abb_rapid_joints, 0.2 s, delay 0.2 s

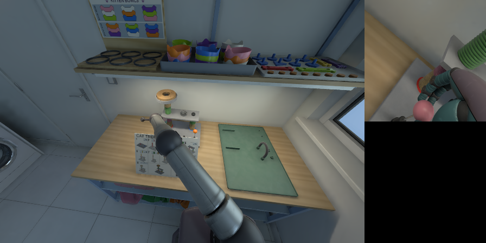R joints -46 72 -23 46 -7 33 47, 689 413 144, 3 0 -100, 100 4 3, 25, tips 14 27 123, 23 67 125, 6 68 125, -10 43 56, -22 42 51. Torso joints 773. Base. Camera 22 164 864, 72 8 -69, 11 -99 0
MoveAbsJ [-46.4,72.4,-22.9,45.8,-6.6,33.2,47.4], vmax, fine, tool0;
g_MoveTo 25.4;
Set_thumb [14.2,27.1,123.4];
Set_index [23.5,67.5,124.5];
Set_middle [5.6,67.7,124.5];
Set_ring [-10.0,42.8,55.9];
Set_little [-21.7,41.6,51.0];
Set_torso [773.4];
Set_base [0.0,0.0,0.0];

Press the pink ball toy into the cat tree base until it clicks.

MoveAbsJ [-46.3,72.3,-22.7,46.0,-6.6,33.5,47.1], vmax, fine, tool0;
g_MoveTo 10.5;
Set_thumb [16.2,56.9,112.4];
Set_index [22.5,52.4,120.5];
Set_middle [5.5,53.1,119.3];
Set_ring [-10.1,43.1,55.8];
Set_little [-21.0,40.7,51.7];
Set_base [0.0,0.1,0.0];
